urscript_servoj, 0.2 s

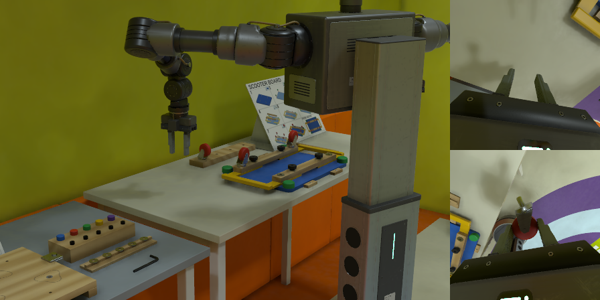R joints 93 92 -102 115 -83 -4 141, 309 -577 192, 0 0 -100, -48 -88 0, 49. L joints 98 49 -122 112 -64 -5 -88, 453 357 143, 0 1 -100, -85 -53 0, 43. Torso joints 850. Base. Camera -1339 1337 727, 81 -52 -28, -55 -84 0
servoj([1.6308, 1.6077, -1.7750, 1.9993, -1.4421, -0.0671, 2.4628]) # right
rq_move(142) # right
servoj([1.7040, 0.8590, -2.1362, 1.9594, -1.1101, -0.0929, -1.5321]) # left
rq_move(156) # left
set_torso([0.850])
set_base([0.000, 0.000, 0.0000])

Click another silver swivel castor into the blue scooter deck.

servoj([1.6309, 1.6022, -1.7739, 2.0003, -1.4444, -0.0676, 2.4695]) # right
rq_move(156) # right
servoj([1.7043, 0.8641, -2.1370, 1.9612, -1.1093, -0.0941, -1.5357]) # left
set_base([0.001, 0.000, -0.0628])
